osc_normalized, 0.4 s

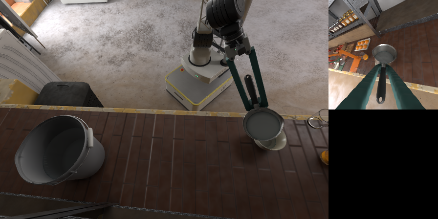R 461 651 221, -9 60 -79, 64 -57 -51, 20. Camera 946 679 834, -24 -41 -88, -76 64 -8

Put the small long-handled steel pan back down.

[0.493, -0.248, -0.161, -0.181, -0.251, -0.324, 0.92]
